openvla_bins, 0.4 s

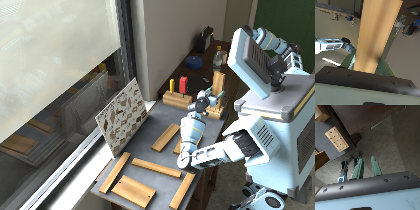R 526 -259 1768, 4 78 62, 66 -49 57, 22. L 352 -84 1649, 67 -48 56, -74 -41 54, 64. Base. Camera 2078, -4 -78 -62

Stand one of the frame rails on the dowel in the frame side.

128 128 128 128 128 128 51 128 128 128 128 128 128 125 127 144 148
